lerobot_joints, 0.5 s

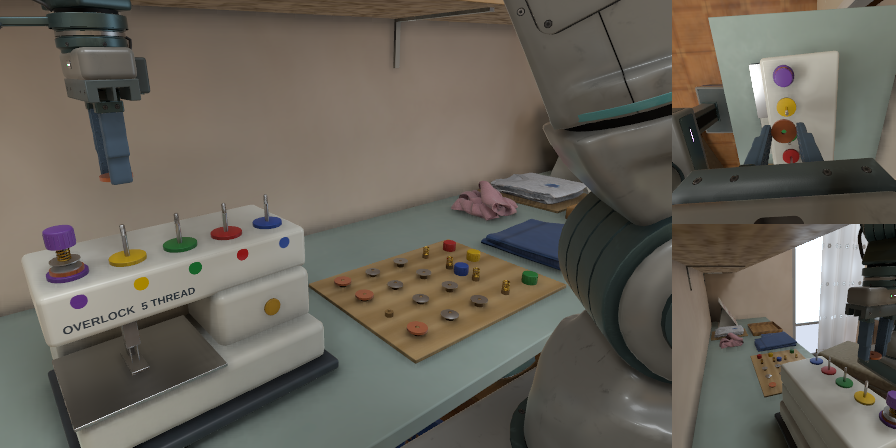R joints -48 21 -21 92 8 69 110, 490 265 313, 0 0 -100, 100 8 0, 32. Torso joints 536. Base. Camera -44 329 418, 79 -51 -34, -55 -83 -2
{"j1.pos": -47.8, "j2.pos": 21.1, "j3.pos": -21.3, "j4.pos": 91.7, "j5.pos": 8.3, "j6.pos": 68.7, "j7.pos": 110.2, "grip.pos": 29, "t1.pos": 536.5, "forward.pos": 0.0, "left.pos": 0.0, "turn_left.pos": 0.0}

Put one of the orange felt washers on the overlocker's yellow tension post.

{"j1.pos": -47.3, "j2.pos": 23.3, "j3.pos": -20.8, "j4.pos": 93.9, "j5.pos": 9.3, "j6.pos": 64.3, "j7.pos": 109.5, "grip.pos": 22, "t1.pos": 536.5, "forward.pos": 0.0, "left.pos": 0.0, "turn_left.pos": 0.0}
